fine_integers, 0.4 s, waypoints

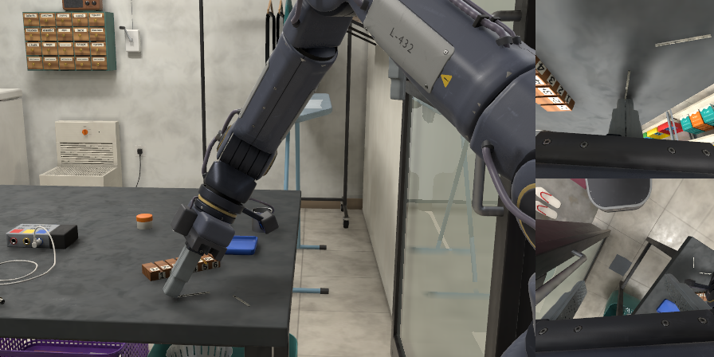R 446 11 297, 0 0 -100, 0 100 0, 110. L 584 354 18, 10 49 -87, -98 20 -1, 0. Camera -185 641 361, 84 -49 -22, -50 -87 0
44558,1078,29668,-4,-31395,24,11000,58357,35433,1817,-17092,20849,4528,0

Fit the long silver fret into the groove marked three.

44538,1082,29703,3,-31403,28,11000,59923,34898,4179,-14869,22257,3922,0
